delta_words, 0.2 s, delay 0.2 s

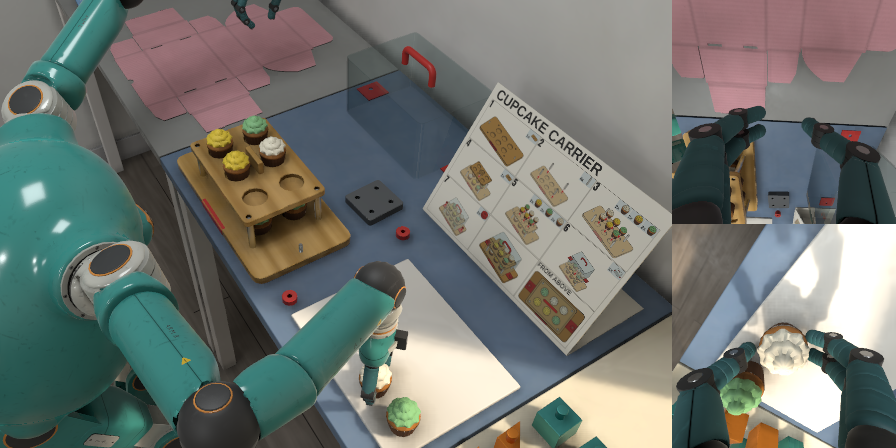R 55 1000 603, 1 100 0, 24 0 97, 55, tips 0 -40 145, 12 32 147, -12 32 147. L -183 842 1456, 0 100 0, 86 1 52, 39, tips 0 28 145, 12 -28 147, -12 -28 147. Base. Camera 1044, -1 73 69, 100 1 0

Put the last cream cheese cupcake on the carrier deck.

R up 2 tipaway 0 close 23t500506499i500494499m500494499 Lt500500500i500500500m500500500
